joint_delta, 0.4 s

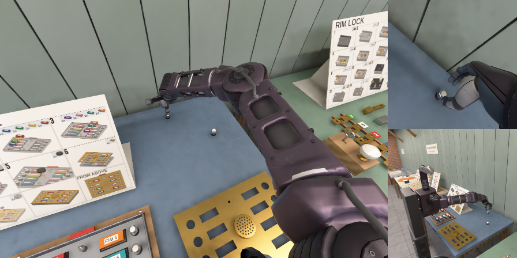R joints 88 20 -119 57 72 -37 56, 681 -122 50, 0 0 -100, 100 0 0, 33, tips 13 17 104, 20 62 105, 6 62 105, -9 34 55, -18 33 50. Torso joints 696. Base. Camera 124 -30 564, 61 -24 -76, -36 -93 0

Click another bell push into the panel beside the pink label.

R460490502467480525505488t500506500i500492500m500492500r500500500l500500500
